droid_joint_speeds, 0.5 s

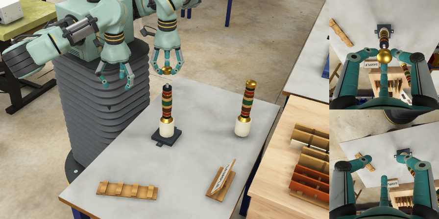R joints 111 49 -80 116 -116 135 141, 396 -236 289, 0 0 -100, 50 87 0, 65, tips 0 -40 146, 35 20 147, -35 20 147. L joints 112 -5 -84 64 -119 129 156, 488 -94 310, 1 0 -100, -64 77 0, 32, tips 0 25 146, 21 -11 146, -19 -11 146. Torso joints 294. Base. Camera 1112 -852 888, -51 61 -61, 76 65 1

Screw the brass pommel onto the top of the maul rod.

[0.00, 0.00, 0.00, 0.00, 0.00, 0.00, 0.00, 0.54, 0.000, 0.000, 0.000, 0.000, 0.000, 0.000, 0.000, 0.000, 0.000, -0.14, 0.04, 0.01, 0.15, -0.05, -0.10, 0.15, 0.88, 0.000, 0.000, 0.000, 0.000, 0.000, 0.000, 0.000, 0.000, 0.000, 0.000, 0.000, 0.000, 0.000]
